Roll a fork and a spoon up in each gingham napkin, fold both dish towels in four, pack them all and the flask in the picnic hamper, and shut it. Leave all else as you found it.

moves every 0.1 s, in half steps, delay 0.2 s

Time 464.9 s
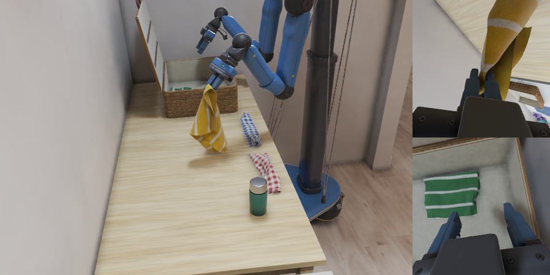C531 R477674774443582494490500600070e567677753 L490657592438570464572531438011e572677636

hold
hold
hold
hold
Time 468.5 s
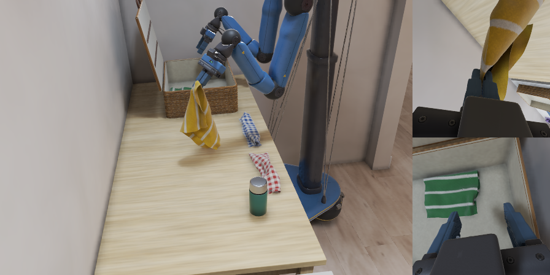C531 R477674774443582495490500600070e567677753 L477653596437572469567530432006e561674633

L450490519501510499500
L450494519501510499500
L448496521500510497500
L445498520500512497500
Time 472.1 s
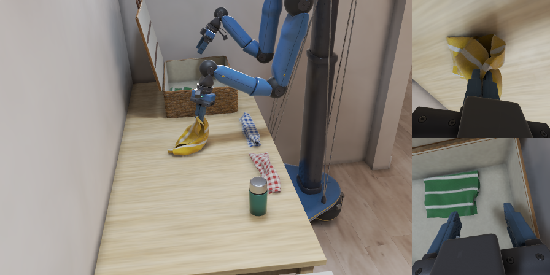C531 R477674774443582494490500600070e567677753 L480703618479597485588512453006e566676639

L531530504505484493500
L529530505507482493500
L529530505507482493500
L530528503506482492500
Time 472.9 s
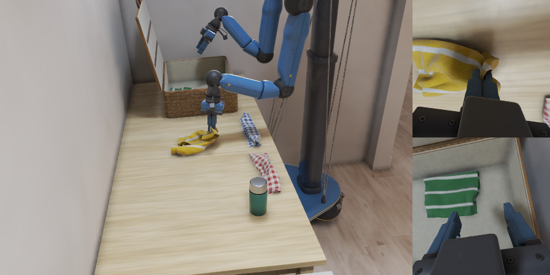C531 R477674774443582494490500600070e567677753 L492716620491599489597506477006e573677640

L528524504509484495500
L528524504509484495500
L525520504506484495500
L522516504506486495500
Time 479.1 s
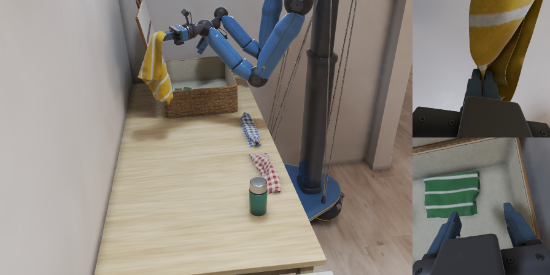C531 R477674774443582494490500600070e567677753 L437616648410501457543500410006e547668655

hold
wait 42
R494492476498496507490
R488482446497488514500
R483476420495482521500
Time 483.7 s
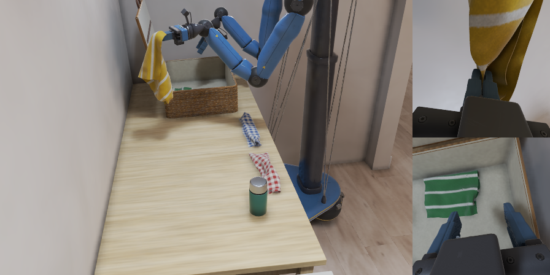C531 R477674774442581494490500600070e568677753 L437616648410501457543500410006e547669655

R480472402493478525500
R480472393493476528500
R482476392493476528500
R483482390490476528500
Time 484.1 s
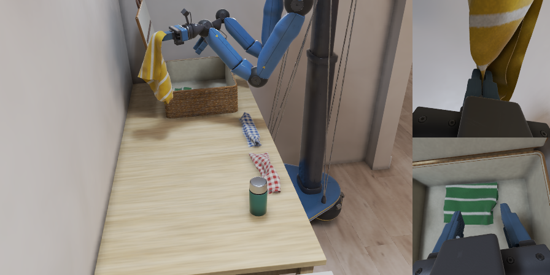C531 R473669758433572484478501598060e573678750 L437616648410501457543500410006e547669655

R486486390490474528500
R489490391488474525500
R490492389485474525500
R492492388483474523500
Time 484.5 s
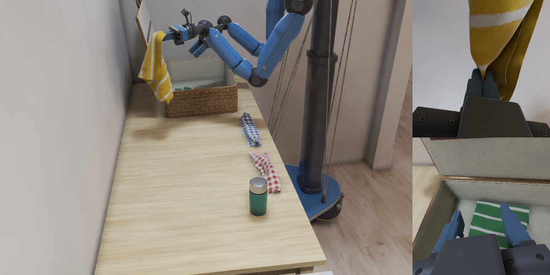C531 R470665734424556467461500592060e580678749 L437616648410501457543500410006e547669655

R493494389485472522500
R496494398486474521500
R498494409488478519500
R499496428489482515500
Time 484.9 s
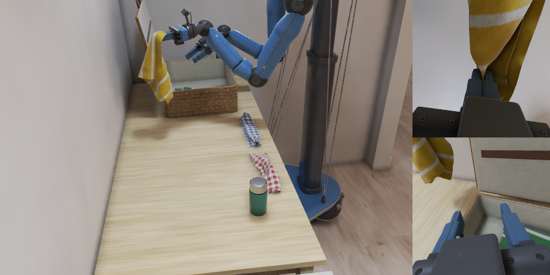C531 R468664709424538447443501582060e583677751 L437616648410501457543500410006e547669655

R499496446491486511500
R500496470
hold
hold
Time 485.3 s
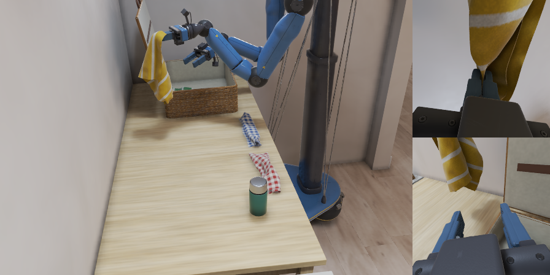C531 R467663693429525435433500574060e581678751 L437616648410501457543500410006e547669655

hold
hold
hold
hold
hold
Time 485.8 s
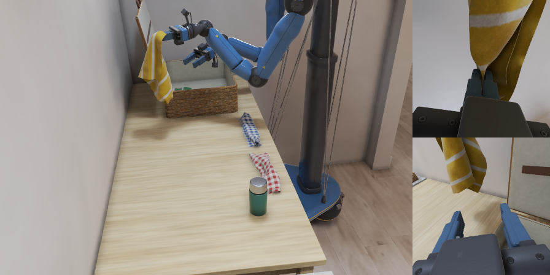C531 R467663692429524434432500573060e580678751 L437616648410501457543500410006e547669655

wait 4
R497498497503492500500 L507498496501502501500
R493496493504482499500 L513498491504506502500
R489494488504474496500 L519498485506508503500
R489492485506468497500 L523498481507508505500
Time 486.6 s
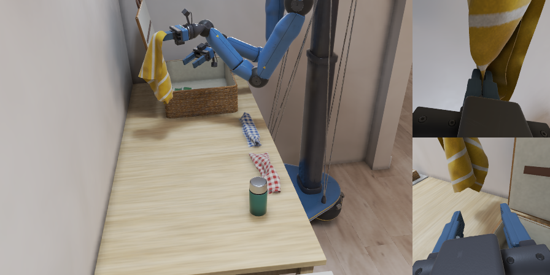C531 R467663691432525431429499570060e579678751 L438616647409501458542501409006e547669654

R488490481507466496500 L525498480510508505500
R488490481507466496500 L526496481510508505500
R488492481507466496500 L525496483508508503500
R487494480507466496500 L526496484508508503500
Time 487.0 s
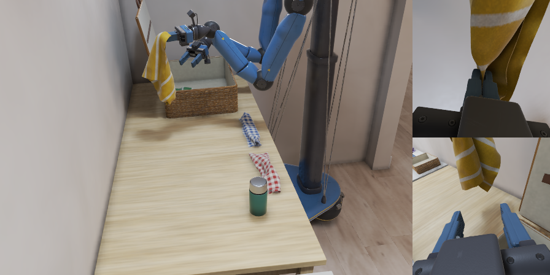C531 R464661688451530418414499551060e566677748 L443615643407500464536508407006e552671651

R487494477507464496500 L526498484508506503500
R487494477507464496500 L525498483507508505500
R485494475509466498500 L525498483507508505500
R487496474508466500500 L525498483507506502500
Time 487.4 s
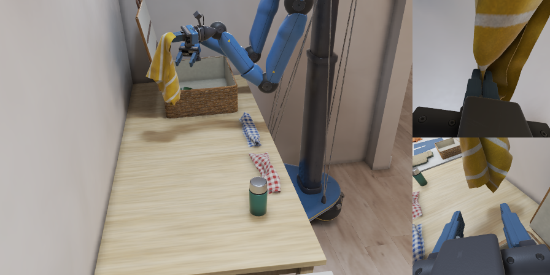C531 R461660683475536410404499526060e549674746 L448615640405500470530514406006e557673648

R487496468506466500500 L526498484507506502500
R487496466506466500500 L526498484507508502500
R486496461508466500500 L526498484507508502500
R485496460508466500500 L526498484507508502500
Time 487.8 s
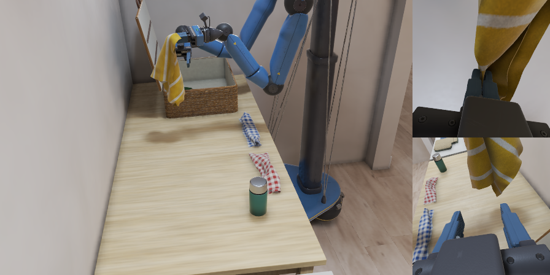C531 R458659677499541409400499500060e533667743 L454615636403500475524520405006e562675645

R487496460506468500500 L523498487507506502500
R489498464506472500500 L519498488507506502500
R490498471506478500500 L516500491
R492498480504484502500 L513498493503504500500
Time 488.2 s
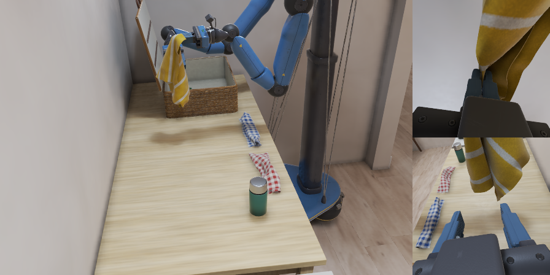C531 R455658668522545414403499475060e518656737 L459614633402500480519526405006e567676643

R498498489 L507498499501502501500
L503498500
hold
hold
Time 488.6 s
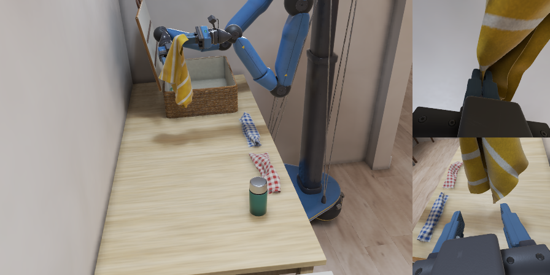C531 R454658664530547417406499465060e511649733 L461614631402500483517527405006e570677642

L500500500
hold
hold
hold
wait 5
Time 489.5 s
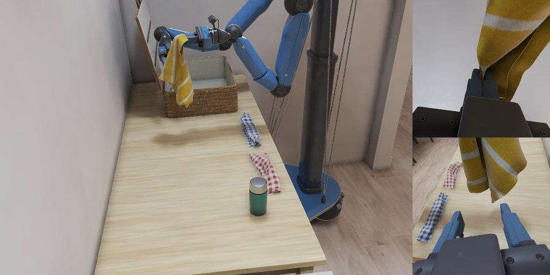C531 R454658664530547417406499466060e511649733 L461614631402499483517527405006e570677642

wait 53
R505500490500496500506
R512502478500494500500
R520504468500492500500
R524506461500490500500
R524506459499490499500
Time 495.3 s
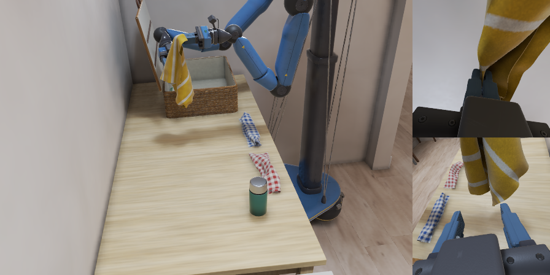C531 R455658661533547418407499463060e511649731 L461614632402499483517527405006e570677642

R523506460500490497500
R517502468501492499500
R512500478500494500500
R507502490
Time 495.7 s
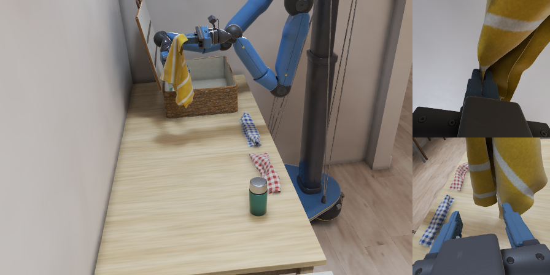C531 R460660652540547421410501456066e511647727 L461614631402499482517527405006e570677642

hold
hold
hold
hold
hold
